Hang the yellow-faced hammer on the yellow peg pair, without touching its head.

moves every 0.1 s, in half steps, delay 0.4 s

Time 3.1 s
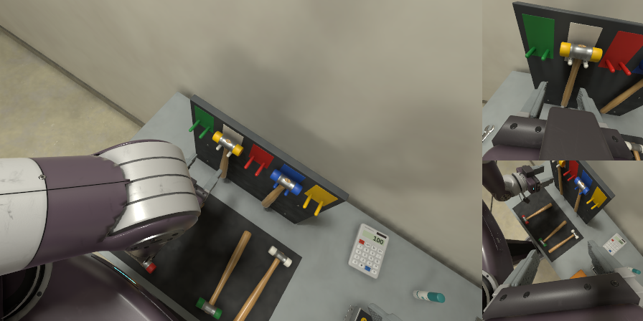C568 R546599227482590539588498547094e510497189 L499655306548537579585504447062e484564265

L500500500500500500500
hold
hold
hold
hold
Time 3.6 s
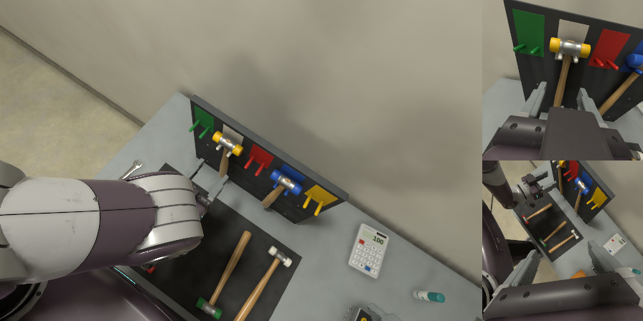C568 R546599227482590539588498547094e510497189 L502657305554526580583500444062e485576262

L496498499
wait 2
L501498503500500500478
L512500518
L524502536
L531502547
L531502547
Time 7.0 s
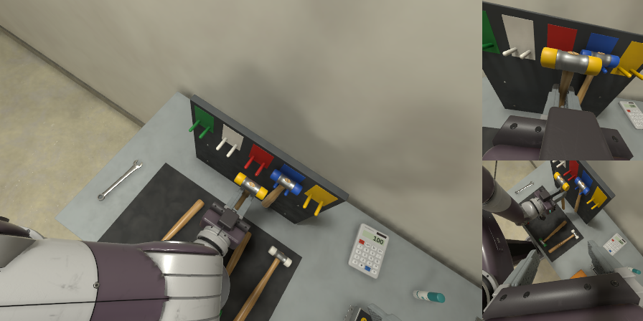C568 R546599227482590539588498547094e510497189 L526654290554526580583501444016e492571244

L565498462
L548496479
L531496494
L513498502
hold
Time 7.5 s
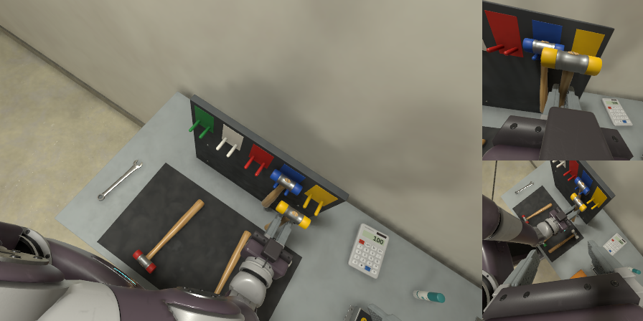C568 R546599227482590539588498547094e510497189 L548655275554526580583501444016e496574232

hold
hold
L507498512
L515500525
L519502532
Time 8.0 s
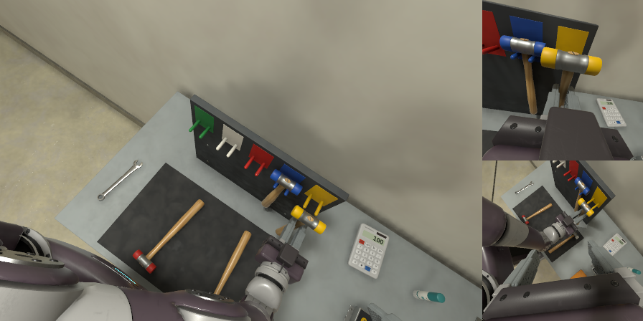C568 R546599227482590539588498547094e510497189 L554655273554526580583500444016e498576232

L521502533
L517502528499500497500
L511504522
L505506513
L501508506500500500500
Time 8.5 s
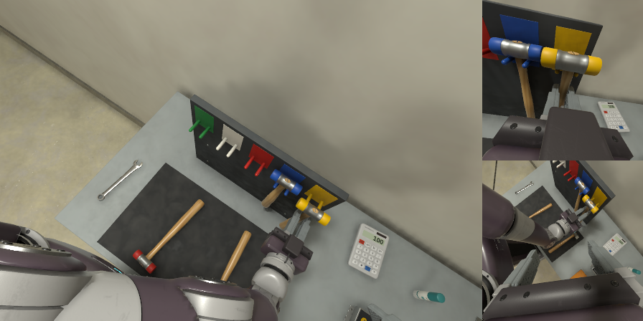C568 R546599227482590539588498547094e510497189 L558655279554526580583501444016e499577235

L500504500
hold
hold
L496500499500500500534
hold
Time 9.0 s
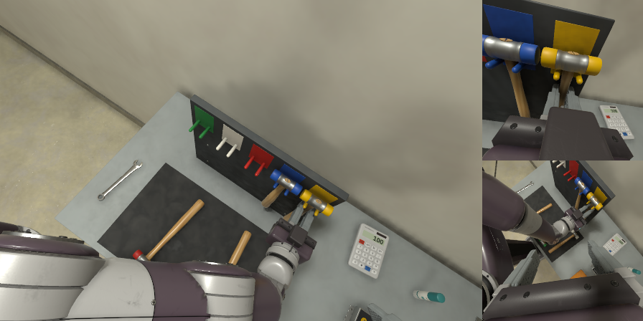C568 R546599227482590539588498547094e510497189 L561657283554526580583500444016e501580239

hold
hold
L491498489498500503512
L475498469494500505500
L458492452486500510500
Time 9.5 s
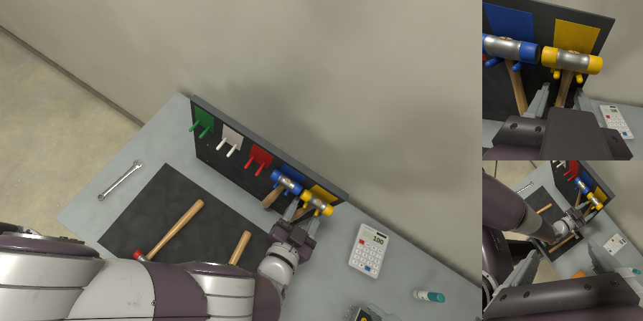C568 R546599227482590539588498547094e510497189 L561657283554526580583500444050e501580239

L443482442478500514500
L442474446475500515500
L454472464478498514500
L469480481485498512500
L486490495
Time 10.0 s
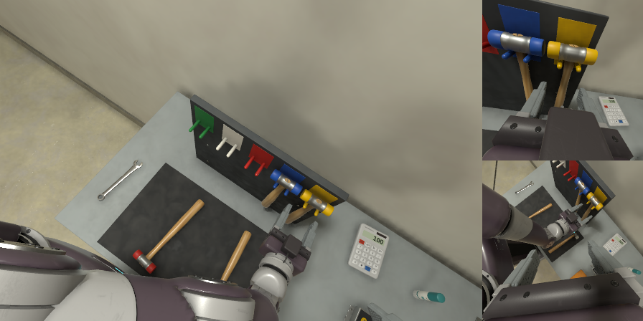C568 R546599227481590539588498547094e510497189 L554656275553535577582500443062e499575235

hold
hold
hold
hold
hold
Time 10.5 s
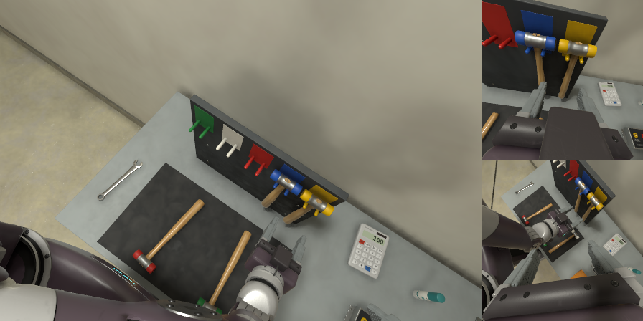C568 R546599227482590539588498547094e510497189 L546652268549550571582500443062e494558231

hold
hold
hold
hold
hold
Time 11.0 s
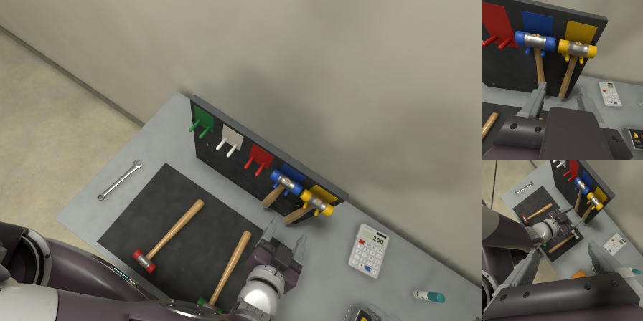C568 R546599227482590539588498547094e510497189 L546652268549550572583500444062e494558231

hold
hold
hold
hold
hold
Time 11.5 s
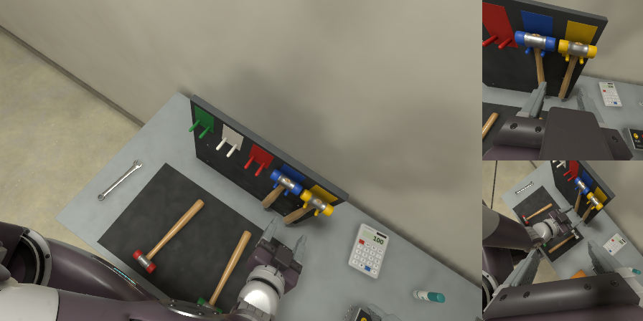C568 R546599227482590539588498547094e510497189 L546652268549550572583500444062e494558231

done
